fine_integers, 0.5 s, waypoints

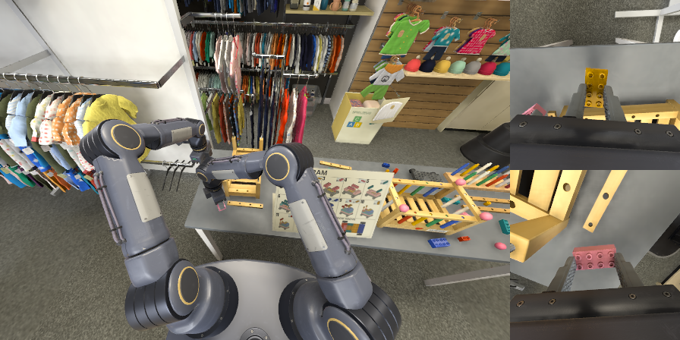R 415 205 72, 0 0 -100, -83 -56 0, 57. L 571 299 120, 0 0 -100, 99 -13 0, 25. Base. Camera 50 10 769, 62 6 -78, 10 -100 0
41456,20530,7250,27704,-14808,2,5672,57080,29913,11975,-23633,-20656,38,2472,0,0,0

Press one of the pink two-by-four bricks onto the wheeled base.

43088,15244,21918,27136,-15864,8,4500,57078,29904,11981,-23633,-20654,26,1292,-5,-6,1
